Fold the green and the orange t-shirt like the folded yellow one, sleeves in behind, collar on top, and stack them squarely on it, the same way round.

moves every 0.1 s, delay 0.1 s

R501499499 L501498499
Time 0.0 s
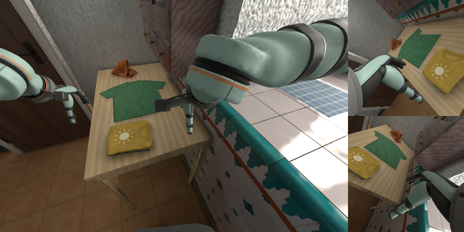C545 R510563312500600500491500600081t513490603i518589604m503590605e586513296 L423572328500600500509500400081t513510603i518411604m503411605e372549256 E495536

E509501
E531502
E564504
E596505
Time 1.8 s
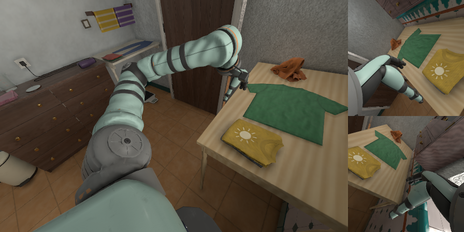C545 R577563264500600500581500558081t513490603i518589604m503590605e602513189 L547572346500600500418500442081t513510603i518411604m503411605e459549353 E555540

B497508498
B495515496
B492523493
B490530491
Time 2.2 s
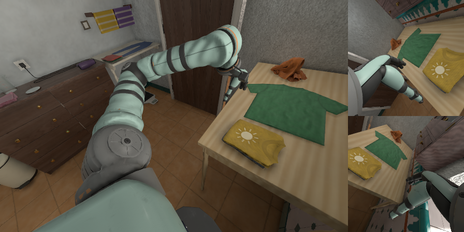C544 R577563264499600500581500558081t513490603i518589604m503590605e600513190 L546572346500600500418500442081t513510603i518411604m503411605e457549354 E555540

B487537489
B485543488
B483549486
B482554484
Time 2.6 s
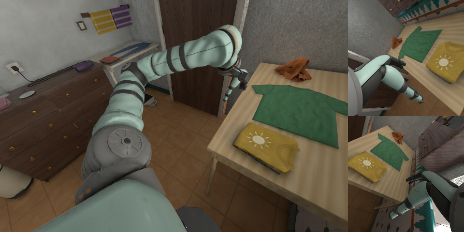C544 R577563264500600500581500558081t513490603i518589604m503590605e604513189 L546572346500600500419500442081t513510603i518411604m503411605e460549352 E555540

B481558483
B479561482
B478564481
B478565481
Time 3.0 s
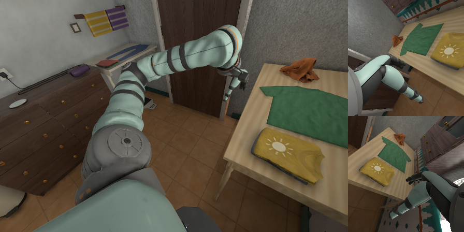C545 R577563264500600500581500558081t513490603i518589604m503590605e605513188 L546572346500600500418500442081t513510603i518411604m503411605e460549351 E555540

B478566481
B477567481
B478566481
B479564481
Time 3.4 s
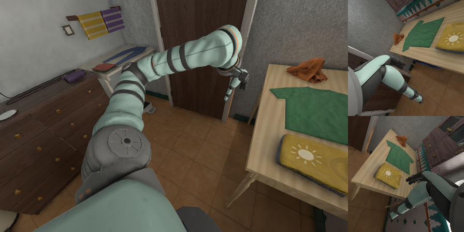C545 R577563264500600500581500558081t513490603i518589604m503590605e605513188 L547572346500600500418500442081t513510603i518411604m503411605e461549351 E555540

B479561482
B480557483
B482553484
B484548486
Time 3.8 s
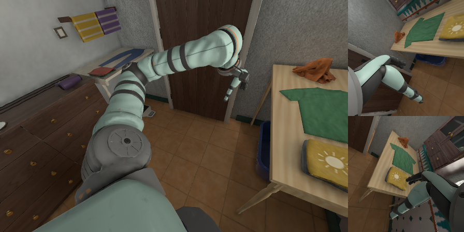C545 R577563263500600500581500558081t513490603i518589604m503590605e605513188 L547572346500600500419500442081t513510603i518411604m503411605e461549351 E555540

B486542488
B488536490
B490529491
B492522493
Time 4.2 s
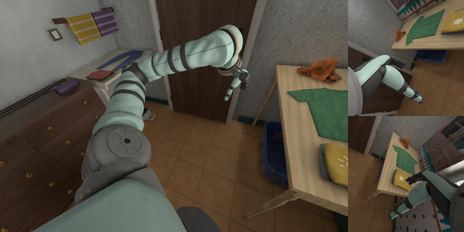C545 R577563263500600500581500558081t513490603i518589604m503590605e604513188 L547573346500600500419500442081t513510603i518411604m503411605e461549352 E555540

B495515496
B497507498
hold
hold
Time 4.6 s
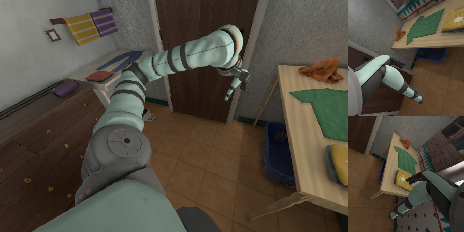C545 R578563263500600500581500558081t513490603i518589604m503590605e603513188 L547573346500600500418500442081t513510603i518411604m503411605e460549353 E555540

hold
hold
hold
hold
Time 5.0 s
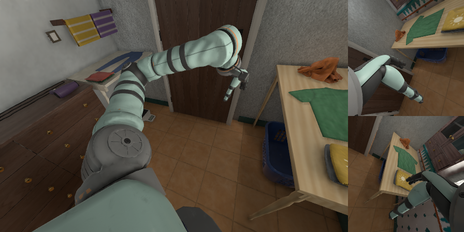C545 R577563264500600500581500558081t513490603i518589604m503590605e602513189 L546572346500600500418500442081t513510603i518411604m503411605e458549353 E555540

hold
hold
hold
B501501499
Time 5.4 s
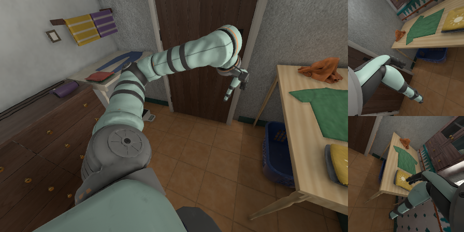C545 R577563264500600500581500558081t513490603i518589604m503590605e602513189 L547572346500600500418500442081t513510603i518411604m503411605e459549353 E555540

B503505496
B506510492
B509515488
B512519485
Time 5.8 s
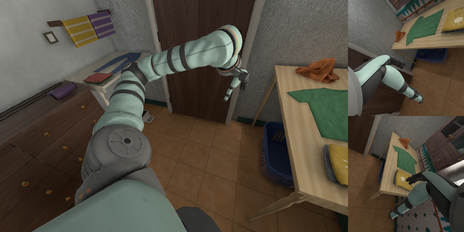C544 R577563264500600500581500558081t513490603i518589604m503590605e602513190 L547572346500600500418500442081t513510603i518411604m503411605e458549353 E555540

B515523481
B518527477
B520531474
B523536471
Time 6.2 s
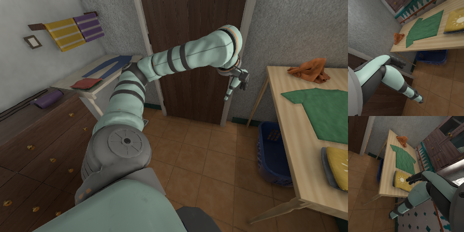C544 R577563264500600500581500558081t513490603i518589604m503590605e602513189 L547572346500600500418500442081t513510603i518411604m503411605e458549351 E555540

B525539468
B528542465
B530546462
B532549460
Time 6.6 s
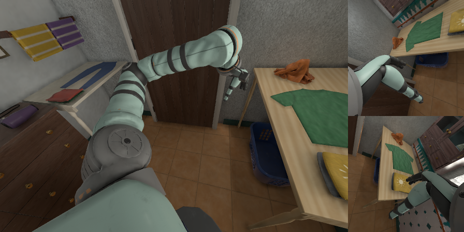C544 R577563264500600500581500558081t513490603i518589604m503590605e603513188 L547572346500600500418500442081t513510603i518411604m503411605e457549350 E555540

B534551458
B536553456
B537555454
B538557452
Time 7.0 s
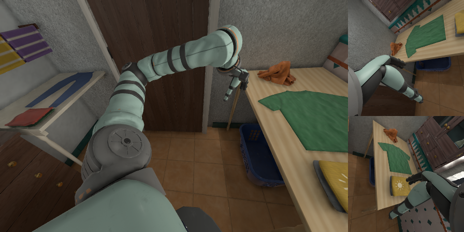C544 R577563264500600500581500558081t513490603i518589604m503590605e603513188 L547572346500600500418500442081t513510603i518411604m503411605e457549349 E555540

B539558451
B541560450
B541560450
B541561449
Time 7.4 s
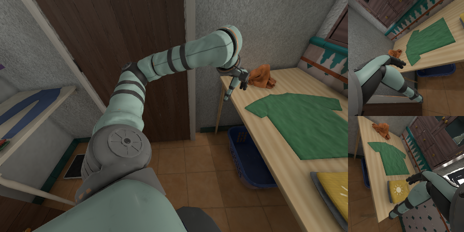C544 R577563264500600500581500558081t513490603i518589604m503590605e603513188 L547572346500600500418500442081t513510603i518411604m503411605e457549349 E555540

B541561449
B541560449
B541560450
B541560450
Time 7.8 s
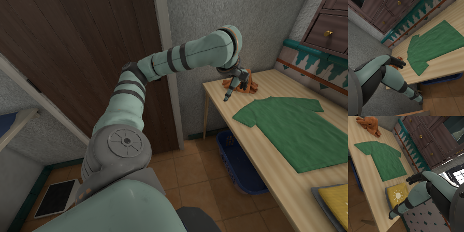C545 R577563264500600500581500558081t513490603i518589604m503590605e603513187 L547572346500600500419500442081t513510603i518411604m503411605e457549349 E555540

B539558451
B538556453
B537555454
B536553456
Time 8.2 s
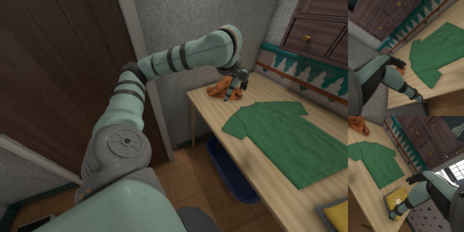C545 R577563263500600500581500558081t513490603i518589604m503590605e603513187 L547573346500600500419500442081t513510603i518411604m503411605e457549349 E555540

B534551458
B531547461
B529545463
B527542465
